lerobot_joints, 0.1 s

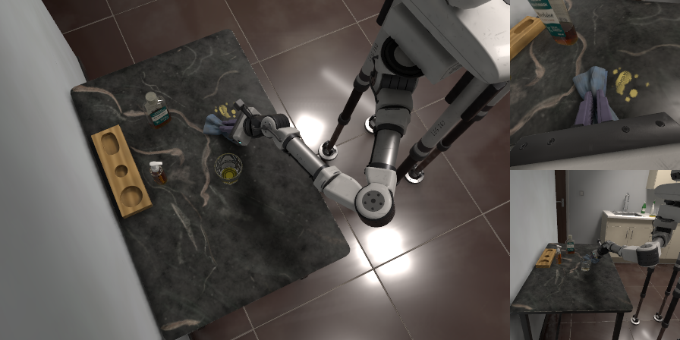R joints -49 89 110 134 140 38 -49, 644 -233 775, 40 -62 -67, -84 -54 0, 9. Torso joints 558. Base. Camera 926 329 2102, -20 -27 -94, -84 55 2
{"j1.pos": -49.4, "j2.pos": 88.6, "j3.pos": 109.9, "j4.pos": 133.7, "j5.pos": 140.3, "j6.pos": 38.4, "j7.pos": -49.3, "grip.pos": 8, "t1.pos": 557.8, "forward.pos": 0.0, "left.pos": 0.0, "turn_left.pos": 0.0}

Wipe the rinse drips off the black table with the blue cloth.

{"j1.pos": -49.1, "j2.pos": 88.3, "j3.pos": 111.2, "j4.pos": 133.0, "j5.pos": 141.5, "j6.pos": 37.4, "j7.pos": -49.2, "grip.pos": 4, "t1.pos": 558.6, "forward.pos": 0.0, "left.pos": 0.0, "turn_left.pos": 0.0}
